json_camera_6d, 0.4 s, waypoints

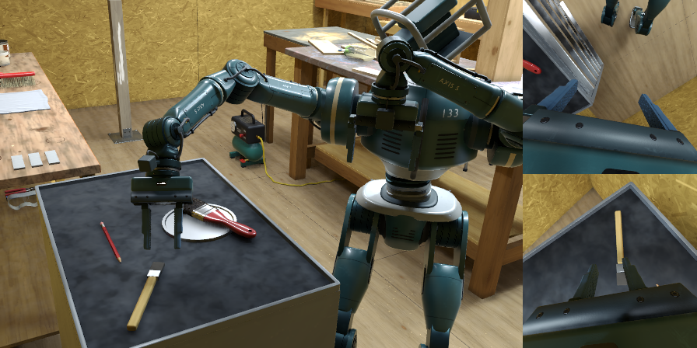R -183 127 955, 3 98 -20, -100 1 -9, 43. L 238 -29 1033, -2 91 41, 96 14 -26, 110. Camera 584, 2 -91 -41
{"right": {"position": [-0.183, 0.127, 0.955], "rotation": [0.089, -0.198, -0.976, -0.996, 0.013, -0.094], "gripper": 0.043}, "left": {"position": [0.238, -0.029, 1.033], "rotation": [0.295, -0.381, 0.876, 0.955, 0.142, -0.260], "gripper": 0.110}}

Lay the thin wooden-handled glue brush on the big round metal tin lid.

{"right": {"position": [-0.205, 0.152, 0.926], "rotation": [-0.027, -0.317, -0.948, -0.997, -0.055, 0.047], "gripper": 0.043}, "left": {"position": [0.238, -0.028, 1.033], "rotation": [0.295, -0.382, 0.876, 0.955, 0.142, -0.260], "gripper": 0.110}}
